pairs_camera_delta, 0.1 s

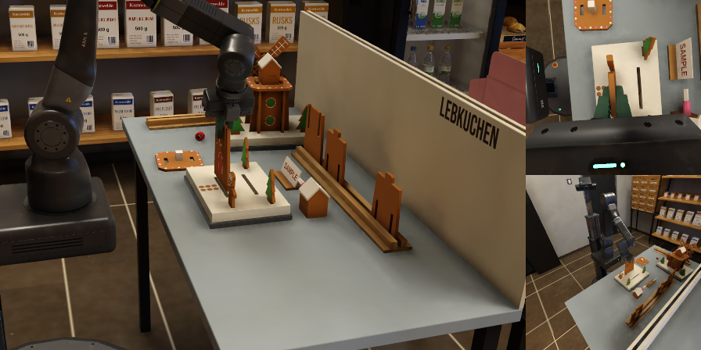R -95 -102 1694, -17 67 73, 95 -9 30, 8. Base. Camera 775, 4 -91 -40

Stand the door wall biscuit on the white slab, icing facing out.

position x=-1 y=+6 z=+3 rotation rx=-1.0 ry=+0.2 rz=-0.6 grip=+1 | base forward=+0 left=+0 turn_left=+0.0
